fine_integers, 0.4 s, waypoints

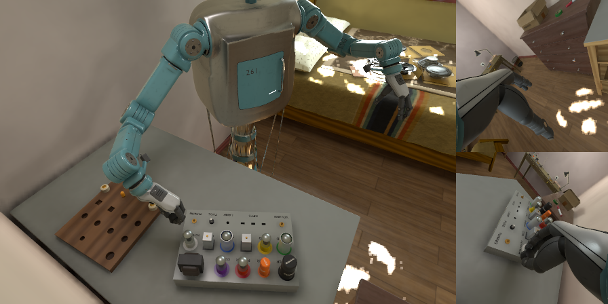R 397 -483 136, 0 -1 -100, 77 63 -1, 17, tips 15 31 124, 24 63 125, 6 63 125. L 396 423 206, 0 0 -100, -100 0 0, 96, tips 15 12 123, 21 -106 124, 4 -106 125. Base. Camera 862 -517 816, -64 32 -70, 47 88 -3
39673,-48332,13552,13415,28376,-110,1713,1502,3077,12401,2385,6268,12512,626,6311,12508,39649,42303,20552,-22215,22211,13,9600,1513,1194,12311,2122,-10563,12425,412,-10617,12531,0,0,0

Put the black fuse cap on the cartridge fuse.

41948,-39926,13264,6602,30759,45,245,1537,4077,12104,2242,5684,12321,614,5899,12389,39648,42306,20543,-22217,22216,1,9600,1513,1194,12311,2122,-10563,12425,412,-10616,12530,-16,-4,-2
